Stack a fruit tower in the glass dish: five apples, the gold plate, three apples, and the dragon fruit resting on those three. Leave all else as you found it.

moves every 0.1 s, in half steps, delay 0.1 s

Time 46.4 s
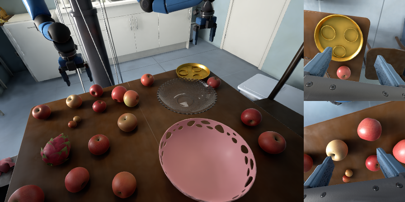C541 R404603413500600500595500530094e354551475 L564589480500600500595500530094e490539507

hold
R494490508498500499500
R485474520495500496500
R477460529489500491500
R470448535482500486500
R469446537480500485500
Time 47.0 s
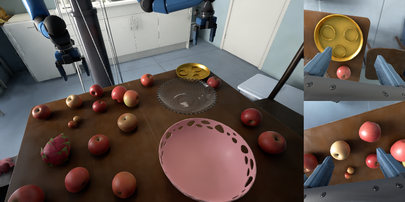C541 R400596418505600493595497530094e349553481 L565590479500600500595500530094e490539507

R475454533484500487500
R484470522492500492500
R495488507
R501498498500500500500
hold
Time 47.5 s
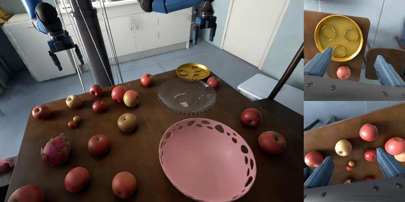C541 R395588424513598484595493530094e340554493 L564589480500600500595500530094e490539507

hold
B502503500
B507509500
B513518500
R505502498 B519526500
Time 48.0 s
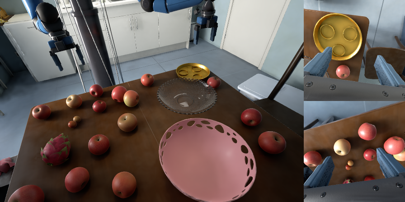C541 R397588423513598484595492530094e342554492 L566588479500600500595500530094e492539506

B525534500
B530540500
B533545500
B535547500
B535547499
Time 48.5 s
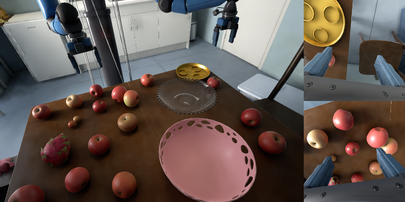C541 R423588414513598484595493530094e365554484 L593589470500600500595500530094e515539498

B534546499
B532544500
B530540500
B525534500
B520528500
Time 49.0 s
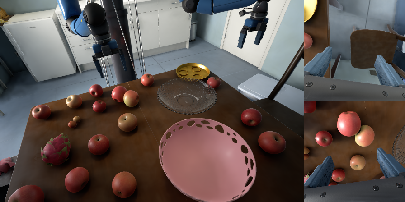C541 R452588404512598484595493530094e394554474 L622590459500600500595500530094e544539488

B514520500
B509511500
hold
hold
hold
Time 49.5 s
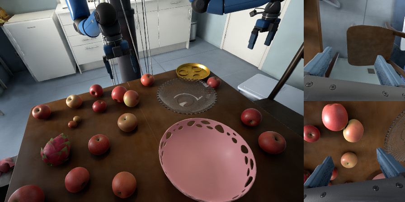C541 R461588400512598484595493530094e406554470 L631590456500600500595500530094e556539484

hold
hold
hold
hold
hold
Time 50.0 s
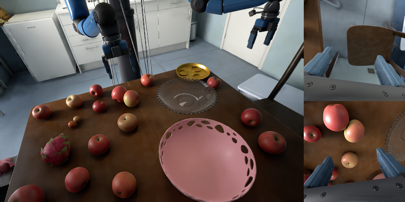C541 R461588401513598484595493530094e405554470 L630590457500600500595500530094e555539484

hold
hold
R500502500 L500502500
R502514501e500514500 L502516501e500514500
R500532500e500532500 L500532500e500532500
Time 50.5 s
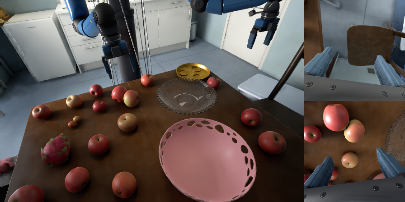C541 R461588401513598484595493530094e405554470 L630590457500600500595500530094e555539484

R500544500e500542500 L500544500e500542500
R500546500e499542502 L500544500e500542500
R500542500e500540500 L500540500e500540500
R500530500e501540498 L498530499e500540500
R500512500e501524498 L500514500e500524500
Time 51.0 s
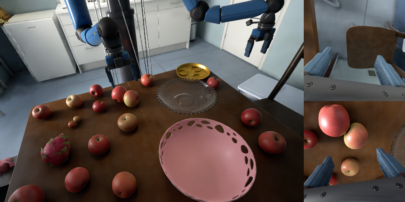C541 R461600401513598484595493530094e405564470 L630602457500600500595500530094e555550484

hold
hold
hold
hold
R470504498
R441508495
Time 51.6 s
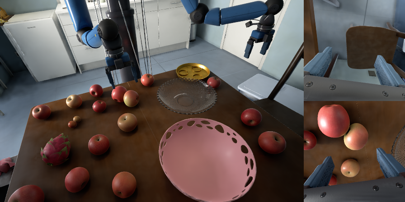C541 R461601401513598484595493530094e406567470 L630603457500600500595500530094e555553484

R419510492
R404512490499500502500
R400512490498500504500
R398512489
R398512489500500504500 L500500500
